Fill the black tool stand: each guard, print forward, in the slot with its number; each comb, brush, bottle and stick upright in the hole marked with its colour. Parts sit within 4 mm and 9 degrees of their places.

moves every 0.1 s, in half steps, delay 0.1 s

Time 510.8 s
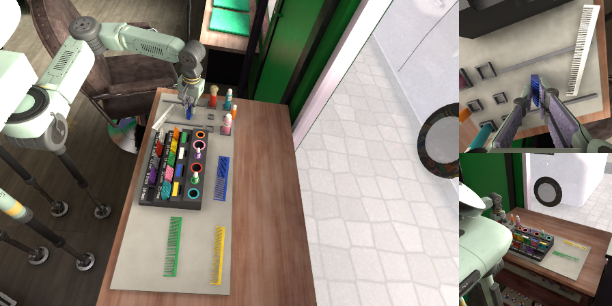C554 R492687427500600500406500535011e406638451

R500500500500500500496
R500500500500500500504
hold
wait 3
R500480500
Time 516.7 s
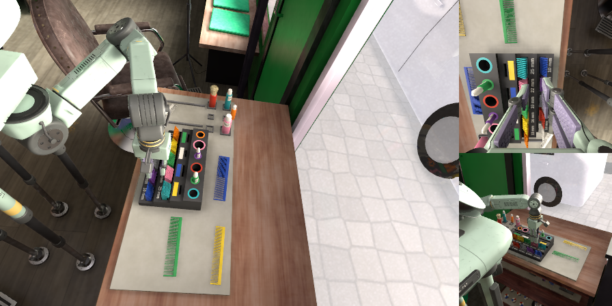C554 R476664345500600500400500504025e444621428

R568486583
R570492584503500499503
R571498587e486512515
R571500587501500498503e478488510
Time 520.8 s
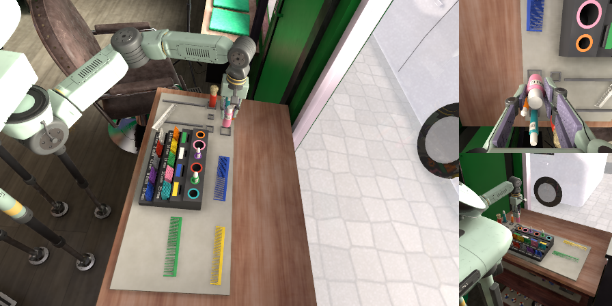C554 R527666409500600500400500504030e444631433

R451446439
R442468426
R437488423
R436500422
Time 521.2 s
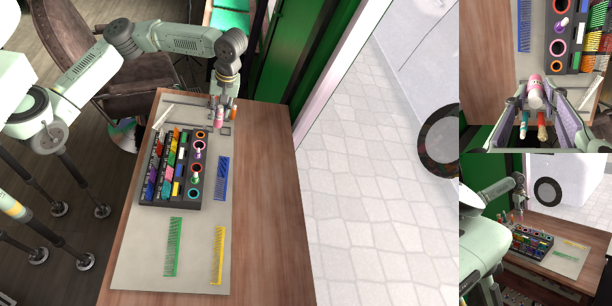C554 R517656395501600501400501504030e440624433

R439510424
R447518434
R467526458
R485528479
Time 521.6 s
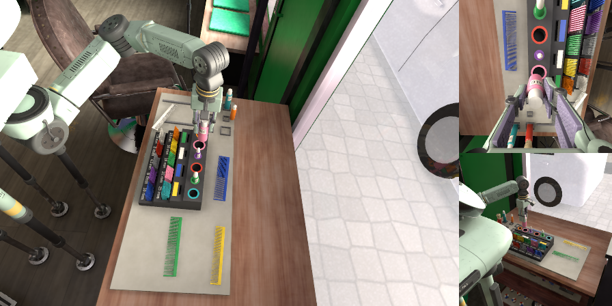C554 R505658381501600501400501504030e437623434

R496520495
hold
R500500500
hold
hold
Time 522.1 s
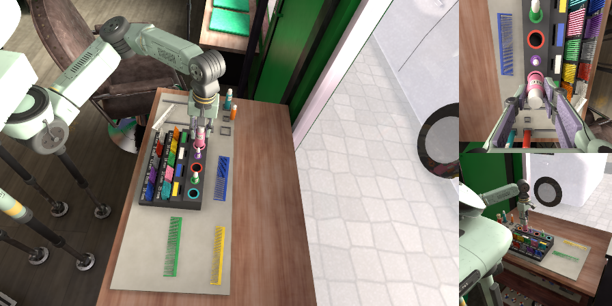C554 R504661379500600500400500504030e437625435

R500504500
R500508500
R501512503
R500512500
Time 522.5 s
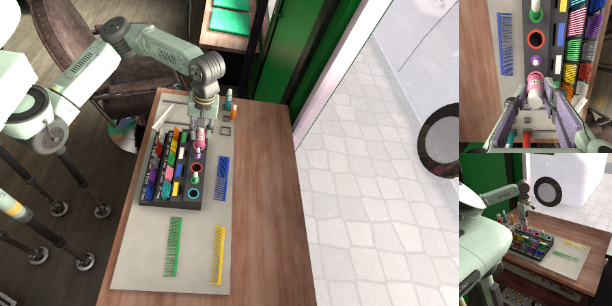C554 R504662379500600500400500504030e437625435

R500510500
R500510500
R500510500
R500510500
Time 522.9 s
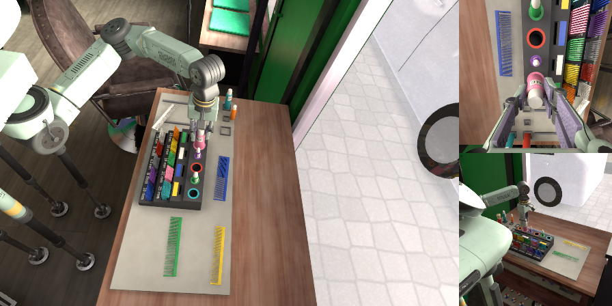C554 R504665379500600500400500504030e437626436

R500508500
R500508500
R500510500
R500510500
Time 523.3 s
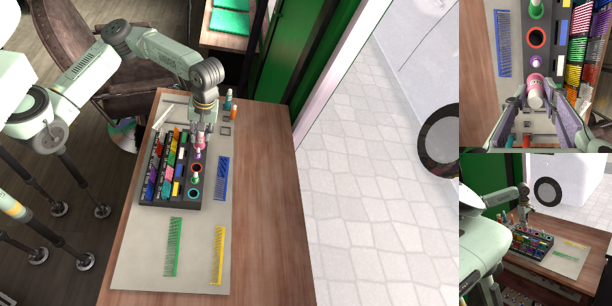C554 R504667379500600500400500504030e437627436

R500510500
R500510500
R500510500
R500510500
